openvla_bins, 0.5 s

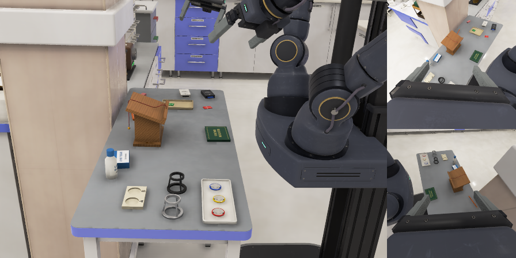R 19 -362 1369, -33 86 -39, -94 -29 16, 110. L 93 -203 930, -54 36 76, 81 -1 58, 110. Base. Camera 1359, 3 -91 -41

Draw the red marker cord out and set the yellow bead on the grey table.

130 127 128 128 128 128 255 130 127 128 128 128 128 255 159 128 121
